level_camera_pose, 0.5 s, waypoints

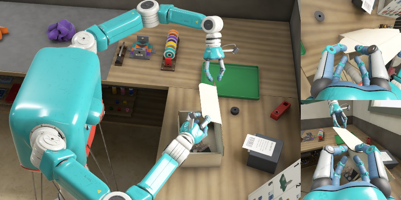R 171 1209 1150, 47 17 86, 55 70 -44, 24, tips 0 -20 122, 22 0 123, 0 18 122, -22 0 123. L 248 1236 1412, 6 82 -56, 62 -48 -63, 30, tips 0 22 123, 22 0 123, 0 -22 124, -22 0 123. Base. Camera 1454, -1 69 72, 100 1 0
R543802537547517586555570456024t500500500i500500500m500500500r500500500 L562809603506582444562452437030t500500500i500500500m500500500r500500500 B500500500

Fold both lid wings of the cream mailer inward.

R539800526550528582521588458029t500499501m500504501r499500500 Li501500500m500500499
